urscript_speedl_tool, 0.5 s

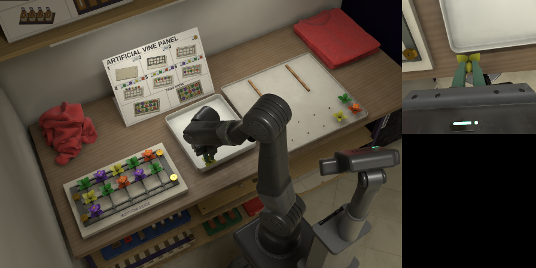R -43 1421 988, 1 100 1, 90 -1 45, 12. Base. Camera 1520, -4 79 61, 100 5 0

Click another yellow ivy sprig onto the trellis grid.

speedl(in_tool([0.013, -0.236, -0.003, 0.00, 0.00, 0.00]), a=5)
rq_move(255)
set_base([0.000, 0.000, 0.000])
